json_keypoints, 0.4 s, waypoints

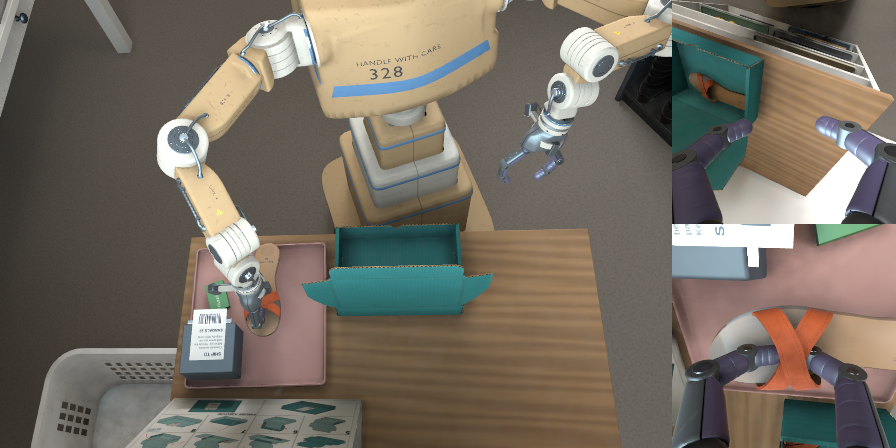R 443 -471 818, 7 -2 -100, -96 28 -7, 0, tips 0 -9 129, 0 2 130. L 389 134 955, 16 -34 -93, 3 94 -34, 58, tips 0 38 136, 0 -38 138. Base. Camera 938 -287 2155, -43 2 -90, 27 96 -11
{"right": {"points": [434.7, -468.7, 937.2, 452.6, -474.3, 818.3, 433.5, -468.7, 816.8], "thumb": [0.0, -9.2, 129.0], "index": [0.0, 1.9, 129.6]}, "left": {"points": [369.9, 174.9, 1066.3, 390.6, 171.3, 941.8, 388.2, 97.5, 968.3], "thumb": [0.0, 37.5, 136.3], "index": [0.0, -37.6, 137.5]}, "base": [0.0, 0.0, 0.000]}

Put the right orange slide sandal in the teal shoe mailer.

{"right": {"points": [411.7, -455.8, 958.0, 421.3, -458.8, 838.0, 402.1, -453.0, 838.0], "thumb": [0.0, 3.5, 121.3], "index": [0.0, -18.2, 114.3]}, "left": {"points": [369.8, 174.8, 1066.4, 390.6, 171.1, 941.9, 388.1, 97.5, 968.3], "thumb": [0.0, 36.8, 136.2], "index": [0.0, -37.3, 137.5]}, "base": [0.0, -0.2, 0.000]}
